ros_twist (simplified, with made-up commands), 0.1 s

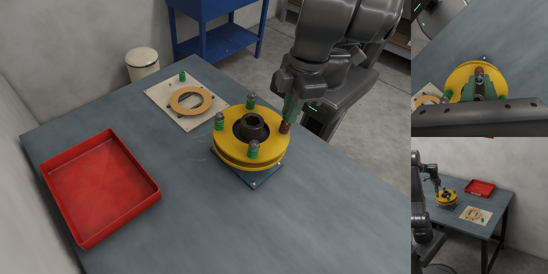R 440 111 177, 0 0 -100, 55 83 0, 16. Base. Camera 843 299 581, -41 -49 -77, -76 65 -1

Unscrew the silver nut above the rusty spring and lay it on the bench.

twist: {linear: {x: -0.002, y: 0.006, z: 0.093}, angular: {x: -0.02, y: 0.01, z: -0.42}}
gripper: {position: 0.008}
cmd_vel: {linear: {x: 0.000, y: 0.000}, angular: {z: 0.00}}
